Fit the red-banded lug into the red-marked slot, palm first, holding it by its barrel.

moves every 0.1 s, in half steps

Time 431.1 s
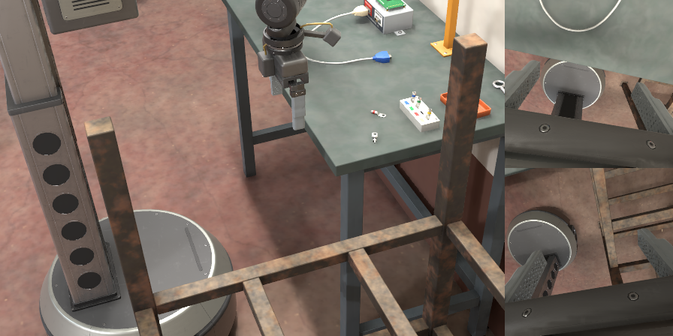C538 R502687531500600500529500404110e475577492 L515680652500600500529500404110e478601698

R500500500500500500493
R505504491502494490500
R517508479505482476486
R524514471505472465500
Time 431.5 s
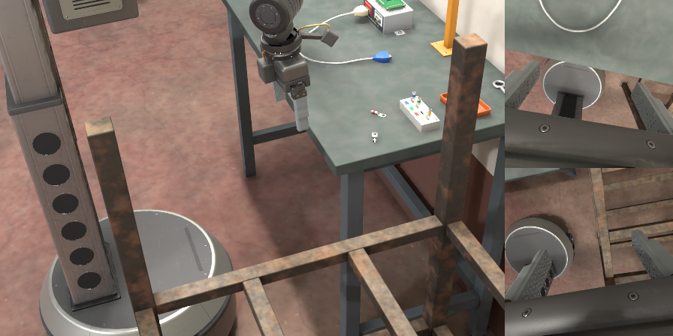C538 R504688529507600502534499406097e471580487 L515680652500600500529500404110e478601698

R529516468502468460493
R531518475499466459500
R535516486496466460493
R540518496490462458500
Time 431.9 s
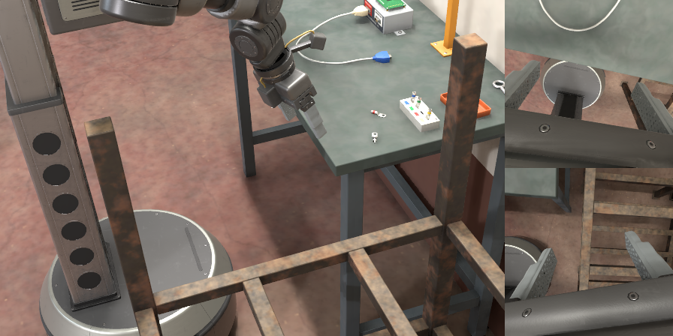C538 R511692524537593508556485418083e457595475 L515680652500600500529500404110e478601698

R547522505484456451493
R553524518475452448500
R557526530468452449493
R558528545459454457500
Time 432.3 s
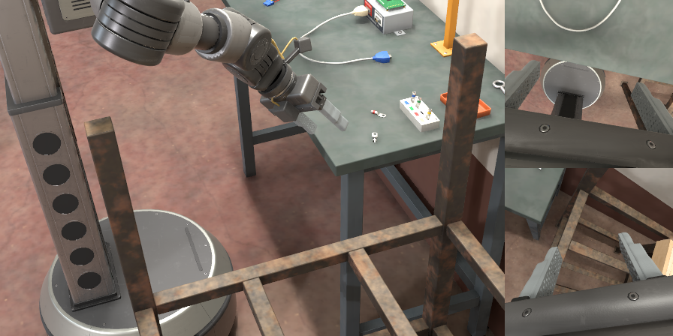C538 R522697528564577509568450447069e454606471 L515679652500600500529500404110e478601698

R558530562450456462493
R558530580444456468500
R554532589439458475493
R549532596436462482500e538676564
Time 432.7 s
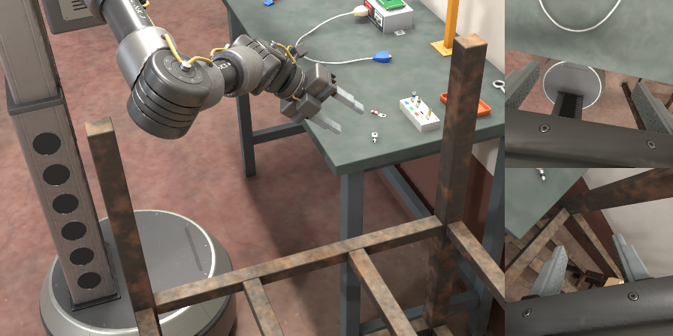C538 R534704544576565503565424494055e459639475 L515680652500600500529500404110e478601698

R542530597435466490493e548654582
R537528600434468499500e546648603
R531528598436472506493e540640620
R525530597436472512500e532640641
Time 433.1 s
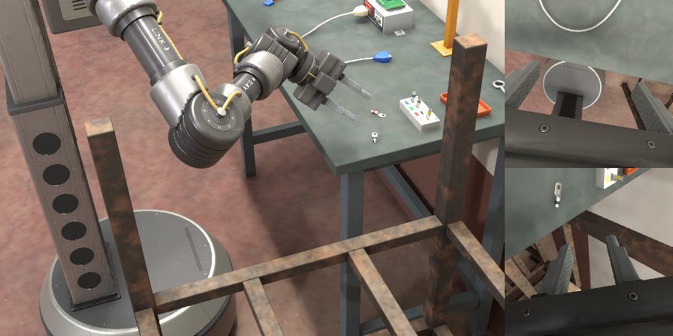C538 R541710564577563491561433543041e468670496 L515680652500600500529500404110e478601698

R521528598433472519493e532618653
R516532600428470526500e532598668
R511532600427470534500e537570674
R505530594435474535500
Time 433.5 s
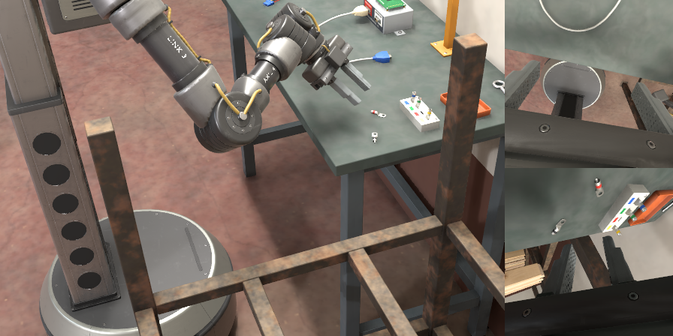C538 R544716582569568475557470576034e474691529 L515680652500600500529500404110e478601698

R499526581449480532500
R496520562468488522500
R496514545486494510500
R497508525
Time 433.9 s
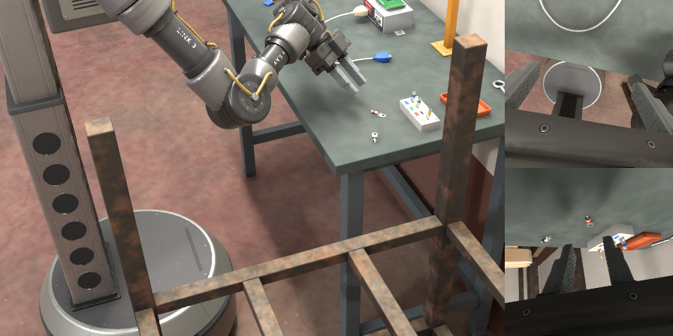C538 R543721597561571463551501586034e479693550 L515680652500600500529500404110e478601698

R499504508
hold
hold
R501502498500500500490
R509514493
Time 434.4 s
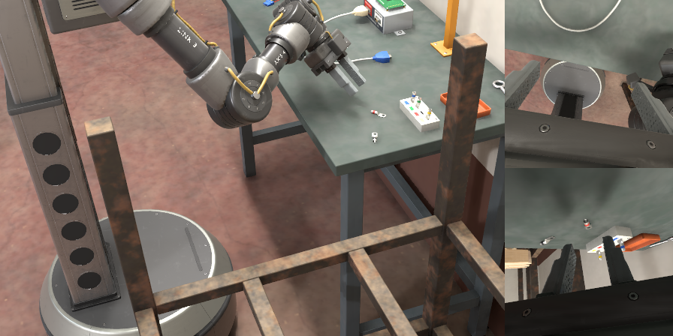C538 R543721597561571464551500586034e479693550 L515680652500600500529500404110e478601698

R521526484
R532538478
R537544476
R532538478
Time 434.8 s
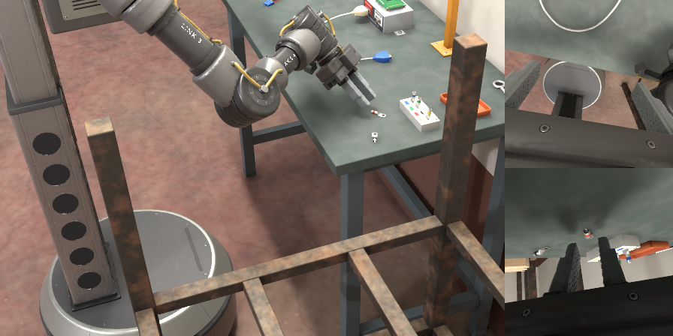C538 R550729593561570463552500586024e483689547 L515680652500600500529500404110e478601698

R523528485
R514516492
R508508497
hold
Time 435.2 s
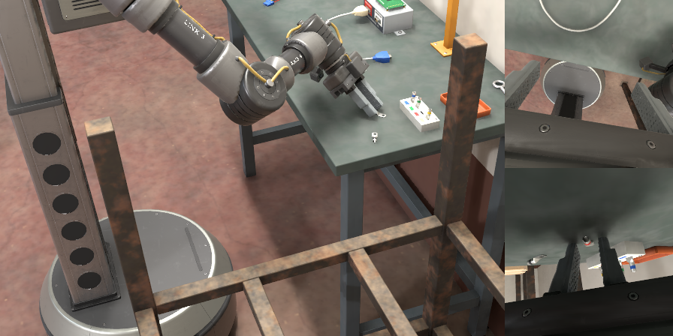C538 R553732591561571463552500586024e486686545 L515680652500600500529500404110e478601698

R500502500
hold
hold
R500500500500500500476
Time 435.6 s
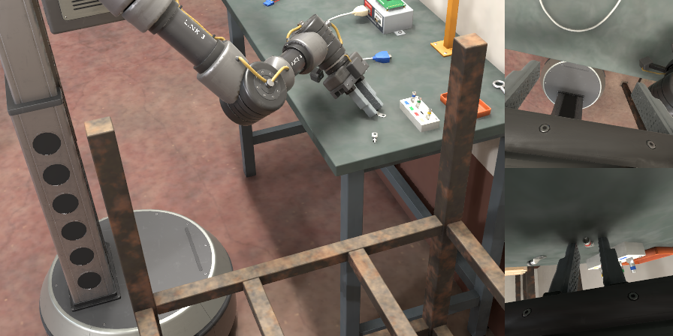C538 R553733591561571464551500586024e486686545 L515680652500600500529500404110e478601698

hold
hold
hold
hold
hold
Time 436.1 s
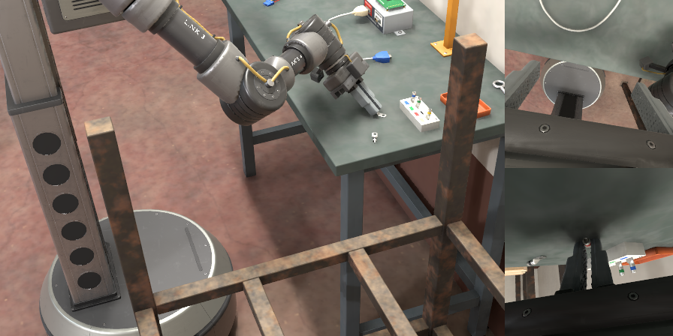C538 R553733591561571464551500586007e486686545 L515680652500600500529500404110e478601698

R500480500513510494500
R503462499529520485500
R508454497548534480500
R513456494560544476500
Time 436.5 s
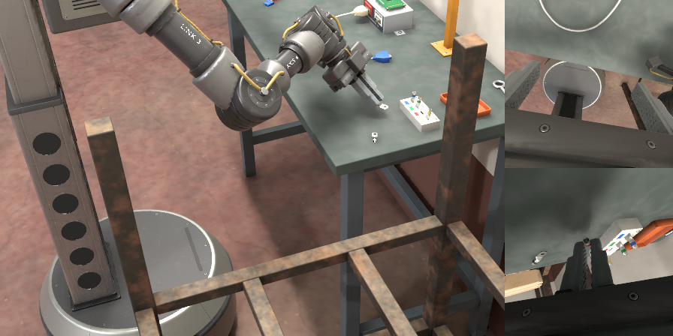C538 R554726591562573471564474572007e484687542 L515680652500600500529500404110e478601698

R518460492568548474500
R521466489569550475500
R522470487570550479500
R523476485570550484500
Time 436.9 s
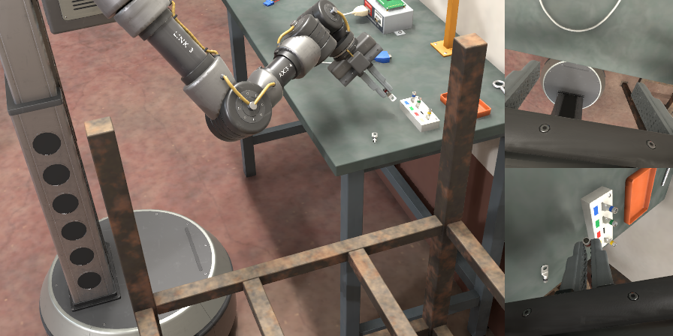C538 R558719588565574485575438523007e479689536 L515680652500600500529500404110e478601698

R527480485571552486500
R529484485573552489500
R528488487572550491500
R529492485573550494500
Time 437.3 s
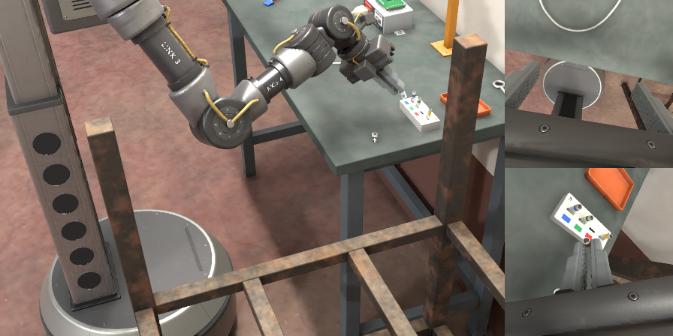C538 R564716585567574499568438461007e470697540 L515680652500600500529500404110e478601698

R529498485572552497500
R528504487572552502500
R531508491573550506500
R533514493572548508500
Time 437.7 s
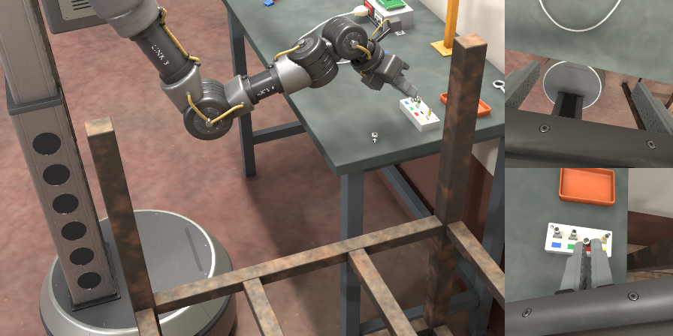C538 R571717582567573514546474415007e462704561 L515680652500600500529500404110e478601698

R529514498559540507500
R522516500542530507500
R513518501524518505500
R504520501
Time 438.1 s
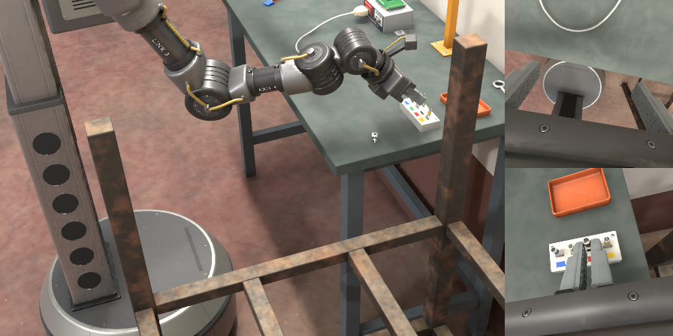C538 R575721582567571520529500404007e463702576 L515680652500600500529500404110e478601698

R499512502
hold
hold
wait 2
R500506500502500501500
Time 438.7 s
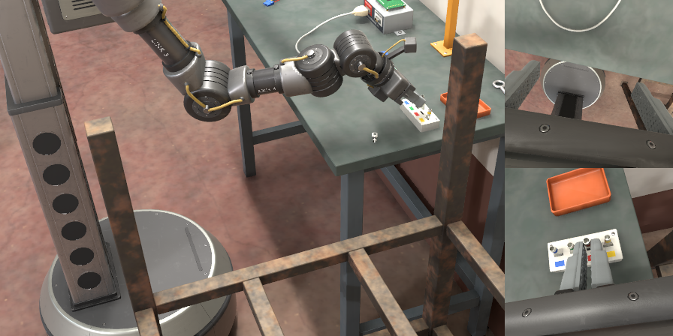C538 R575722582568571520529500404007e463702575 L515680652500600500529500404110e478601698

R499512502
R499512502
R498510499
R498508499
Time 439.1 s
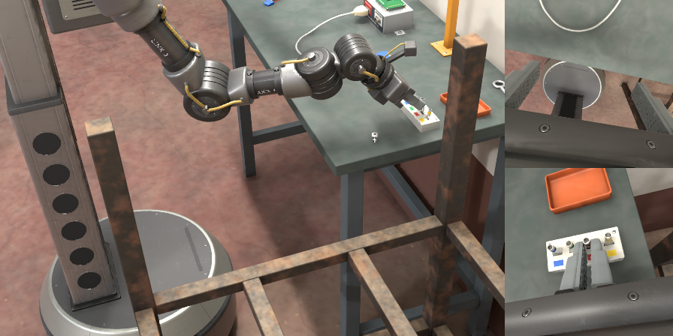C538 R575724582567571521529500404007e462702575 L515680652500600500529500404110e478601698

R500508500
R500504500
hold
hold
